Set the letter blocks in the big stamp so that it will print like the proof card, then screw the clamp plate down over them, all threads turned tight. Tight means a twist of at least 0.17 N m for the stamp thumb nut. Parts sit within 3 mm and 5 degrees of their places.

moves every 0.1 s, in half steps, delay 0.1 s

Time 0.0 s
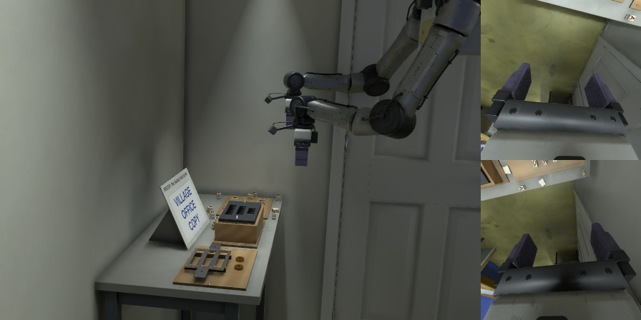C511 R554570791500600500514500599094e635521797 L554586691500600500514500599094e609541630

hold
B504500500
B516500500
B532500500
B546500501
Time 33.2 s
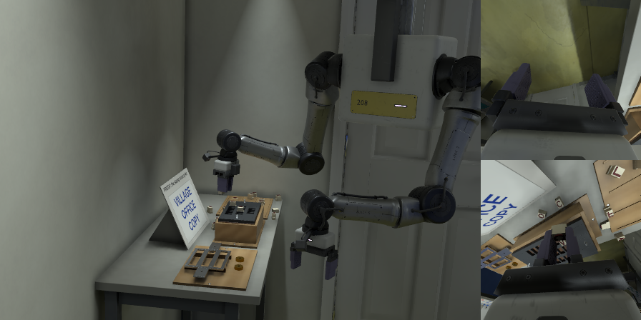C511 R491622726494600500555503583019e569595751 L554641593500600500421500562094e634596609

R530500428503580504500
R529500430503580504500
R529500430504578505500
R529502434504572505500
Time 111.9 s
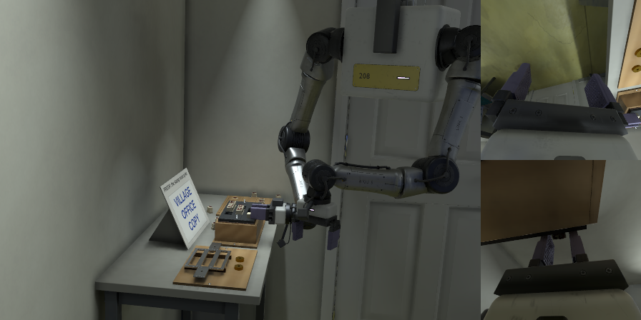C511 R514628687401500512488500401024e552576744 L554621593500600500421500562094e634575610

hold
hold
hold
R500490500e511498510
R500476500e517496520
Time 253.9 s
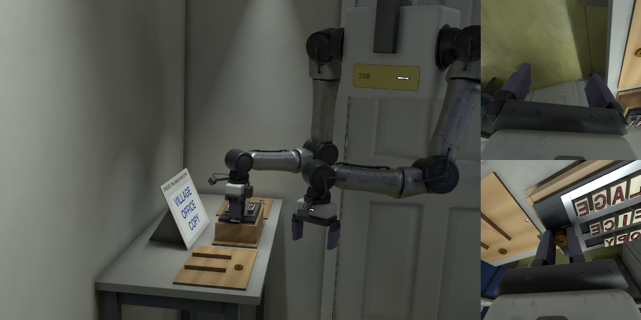C511 R502631683500600500545500589022e574584723 L554621593500600500421500562094e634576610

R499500497498622499500
R499500497500624500500e525494403
R499500497500624500500e512494441
R499500497500622500500e504498475
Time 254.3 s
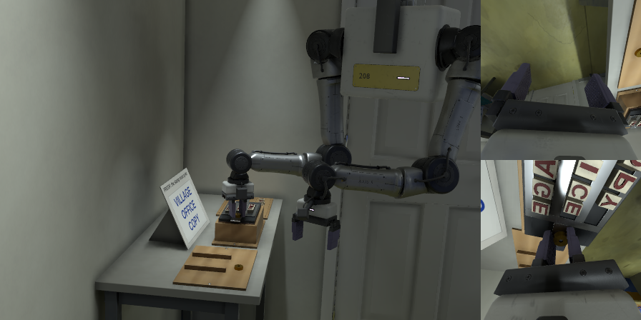C511 R502631683500600500598500521022e582584702 L554621593500600500421500562094e634576610

R499500497500622500500e500500496
R499500497500624500500e498500504
R499500497500624500500e498500504
R499500497500606500510e498502504
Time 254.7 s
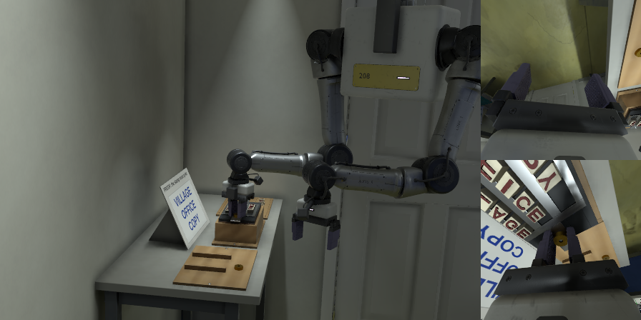C511 R503631683500600500578500438022e582583700 L554621593500600500421500562094e634575610

R496500498500524500509e491504536
R496500498500436500500
R497500501500386500500e469504599
R500500500500376500500
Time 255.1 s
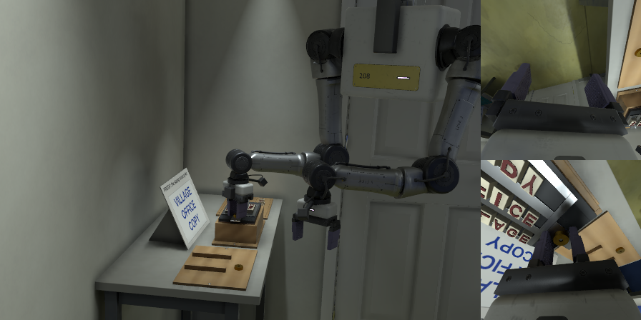C511 R502631683500600500578500437031e580584707 L554621593500600500421500562094e634575610

R501500503500374500500e452492606
R500500500498376499500
R499500502498376499500
R498500499498374499500e432474589
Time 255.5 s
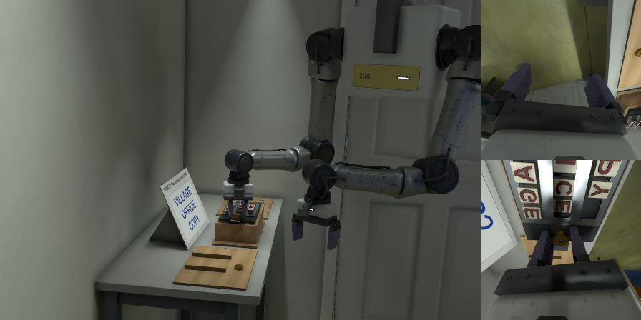C511 R502631683500600500598500521031e571583727 L554621593500600500421500562094e634575610

R500500500500374500500
R497500501500376500500
R500500500498376499500
R500498500498376499500
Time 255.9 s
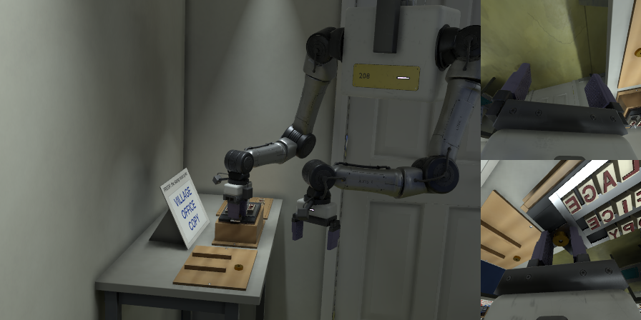C511 R502632683500600501546500589031e556577743 L554621593500600500421500562094e634575610

R500498500500376500500
R498498499500376500500
R498500499498376499500
R497500501498376499500
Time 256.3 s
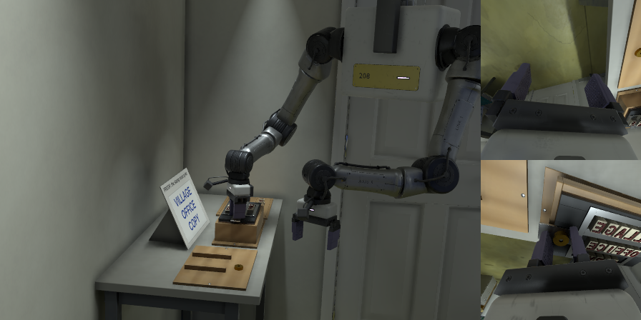C511 R502631683499600500459500591031e540567753 L554621593500600500421500562094e634575610

R499500502500378500500
R500498500500378500500
R501498498501376498500
R500500500501376498500
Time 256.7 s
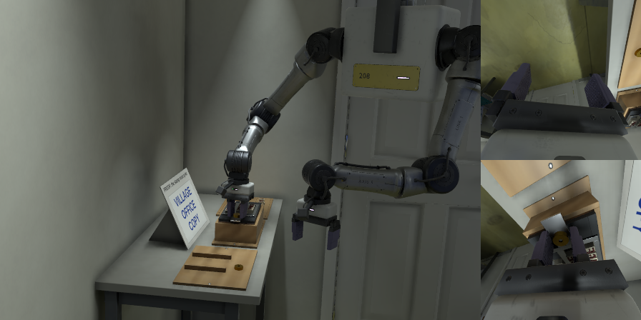C511 R502631683500600500403500526031e524557757 L554621593500600500421500562094e634575610

R498500499500378500500
R500500500498378499500
R500498500500378500500
R500500500500376500500
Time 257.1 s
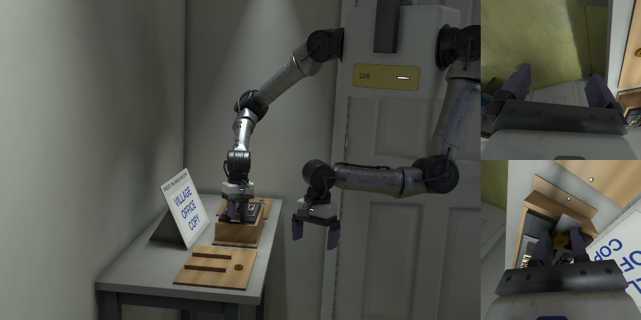C511 R502632683500600500419500442031e512548755 L554621593500600500421500562094e634575610

R500500500500376500500
R500500500500386500469
R500498500500426500500
hold
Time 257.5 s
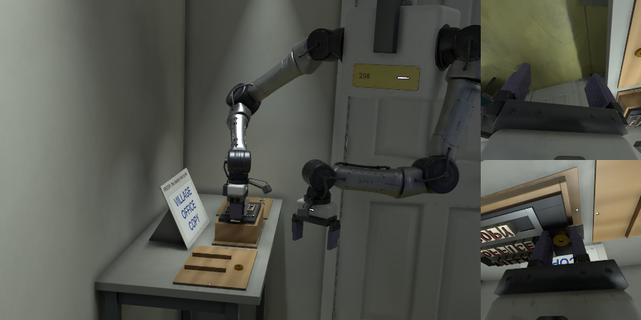C511 R502631683499600500488500401031e505542752 L554621593500600500421500562094e634575610

hold
hold
hold
hold
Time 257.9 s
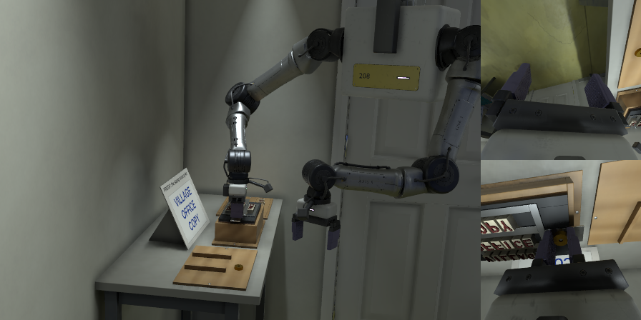C511 R502631683500600500493500400022e504541752 L554621593500600500421500562094e634575610

hold
R500502500500548500500
R500502500500596500500e526524511
R500502500500618500500
R500502500500620500500
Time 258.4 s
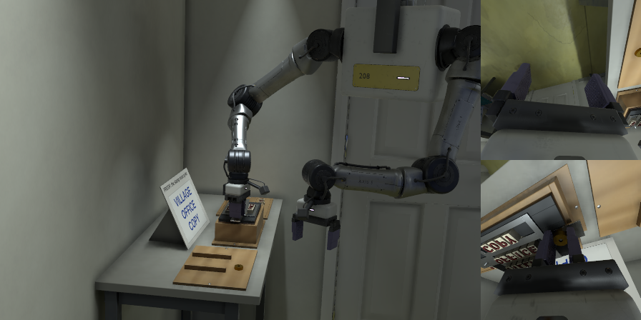C511 R502631683500600500452500412022e506543753 L554621593500600500421500562094e634576610

R500502500500622500500
R500502500500622500500
R500502500498622499500e552540509
R500502500498622499500
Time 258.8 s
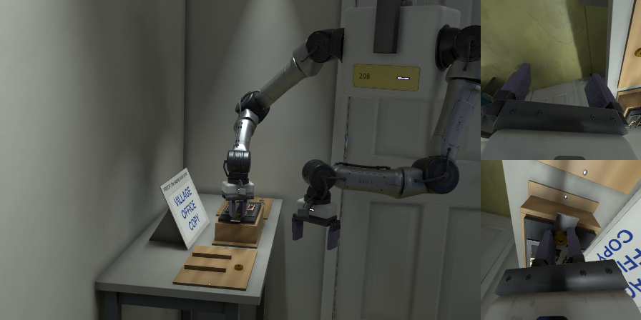C511 R502631683500600500402500479022e514549755 L554621593500600500421500562094e634576610

R500502500500622500500
R501502498500622500500
R501502498500620500500
R501502498500620500500
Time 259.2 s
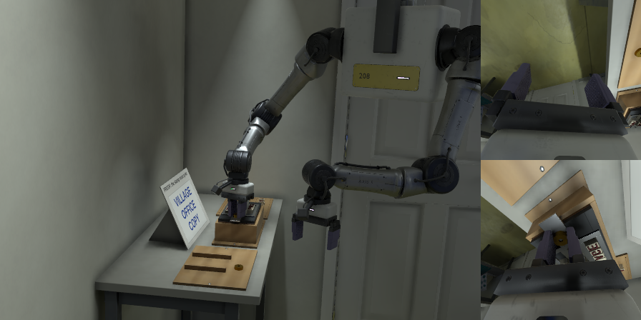C511 R502631683500600500421500561022e525558756 L554621593500600500421500562094e634575610

R500502500500622500500
R500502500500622500500
R500502500500620500500
R500502500500620500500
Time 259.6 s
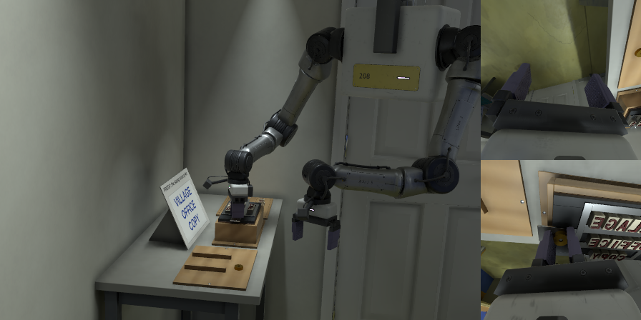C511 R502631683500600500495500600022e541568753 L554621593500600500421500562094e634575610

R500502500500620500500
R500502500499620502500
R500502500499622502500
R500502500500606500510
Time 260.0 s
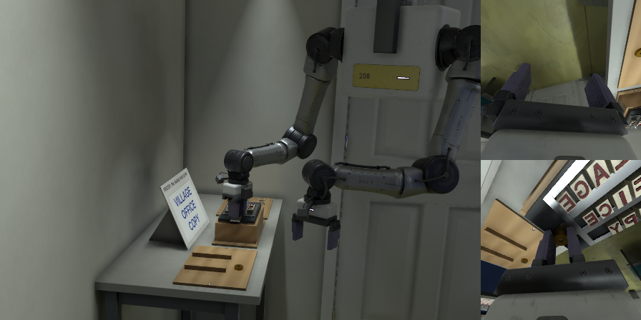C511 R502631683500600500573500568022e557577743 L554621593500600500421500562094e634575610

R500502500500524500509
R500502500500434500500
R500502500500384500500
R498500499500376500500e419460571
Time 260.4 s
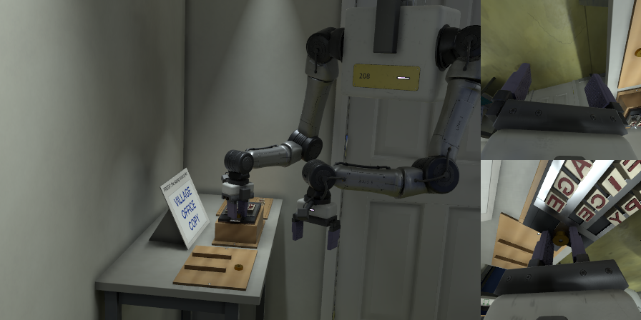C511 R502632683500600500573500569032e562579739 L554621593500600500421500562094e634575610

R499498497498374499500
R500498500498374499500
R500498500498376499500
R500500500500376500500
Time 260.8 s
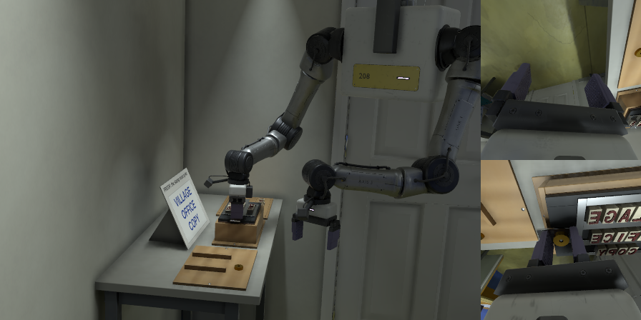C511 R502632683500600500492500600031e545571751 L554621593500600500421500562094e634576610

R498500499500376500500
R498500499500378500500
R500498500501378498500
R500498500501376498500
